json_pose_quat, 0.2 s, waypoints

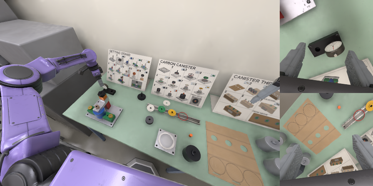R 351 -330 418, 0 0 -100, 64 77 0, 94. L 579 457 152, 0 -1 -100, 69 72 -1, 76. Base. Camera 125 19 649, 63 16 -76, 24 -97 0
{"right": {"position": [0.351, -0.330, 0.418], "rotation": [0.000, 0.342, 0.940, 0.000], "gripper": 0.094}, "left": {"position": [0.579, 0.457, 0.152], "rotation": [0.003, 0.373, 0.928, -0.004], "gripper": 0.076}, "base": [0.000, 0.000, 0.000]}

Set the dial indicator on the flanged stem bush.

{"right": {"position": [0.352, -0.330, 0.417]}, "left": {"position": [0.594, 0.459, 0.153], "rotation": [0.002, 0.252, 0.968, -0.002]}}
